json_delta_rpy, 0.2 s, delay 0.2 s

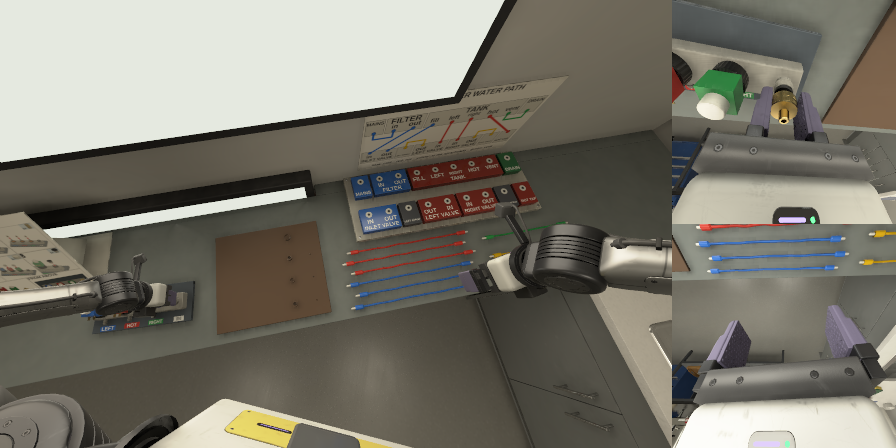R 370 -269 331, 7 5 -100, 52 -85 -1, 94. L 173 499 89, 0 0 -100, 34 -94 0, 29. Base. Head 12 69. Camera 215 12 836, 36 8 -93, 21 -98 0

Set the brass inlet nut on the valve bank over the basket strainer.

{"left": {"position": {"x": 0.2, "y": 0.0, "z": -3.4}, "grip": 0.00}}
